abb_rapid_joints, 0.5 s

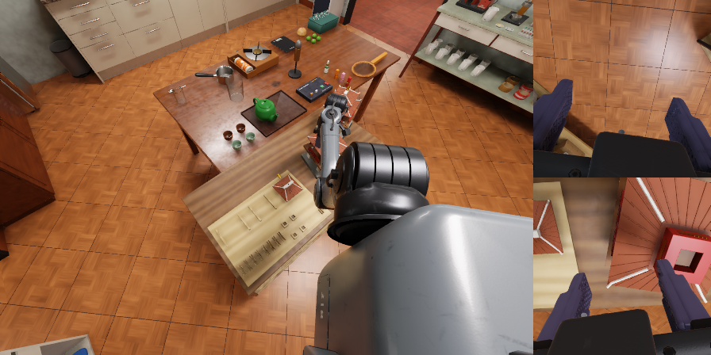R joints -2 17 86 84 17 -101 -71, 30 -736 1054, -1 -1 -100, -54 -84 1, 67. L joints -1 -4 43 111 -7 -107 -36, 321 480 1068, 0 0 -100, 0 -100 0, 94. Torso joints 696. Base. Head -80 60. Camera 172 -65 1812, 9 -49 -87, -98 -18 0
T_ROB_R: MoveAbsJ [-2.4,17.3,86.1,83.8,17.3,-100.9,-70.7], vmax, fine, tool0;
T_ROB_R: g_MoveTo 67.2;
T_ROB_L: MoveAbsJ [-1.0,-3.9,42.7,110.7,-7.3,-107.4,-35.9], vmax, fine, tool0;
T_ROB_L: g_MoveTo 94.0;
Set_torso [695.7];
Set_base [0.0,0.0,0.0];
Set_head [-79.6,60.1];

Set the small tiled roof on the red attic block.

T_ROB_R: MoveAbsJ [-0.6,9.2,83.7,90.7,9.2,-99.7,-81.5], vmax, fine, tool0;
Set_base [-0.1,-0.1,0.0];
Set_head [-79.5,60.1];
